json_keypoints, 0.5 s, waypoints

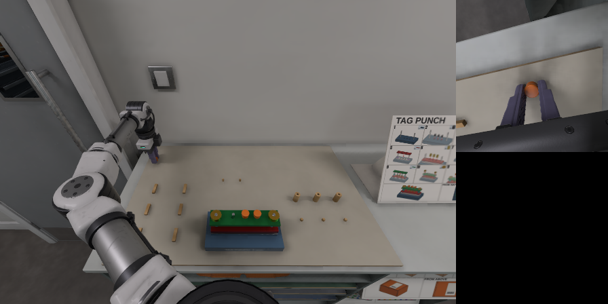R 828 307 904, -2 0 -100, 100 -2 -2, 19. Base. Head 0 42. Camera 254 0 1458, 74 0 -67, 0 -100 0
{"arm": {"points": [829.7, 307.6, 1024.1, 807.9, 307.7, 904.5, 847.3, 307.1, 903.8]}, "base": [0.0, 0.0, 0.000], "head": [-0.001, 0.734]}

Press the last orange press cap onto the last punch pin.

{"arm": {"points": [789.8, 265.2, 1060.8, 778.4, 266.1, 940.9, 799.0, 265.9, 940.8]}, "base": [-0.2, -0.2, 0.000], "head": [-0.002, 0.736]}
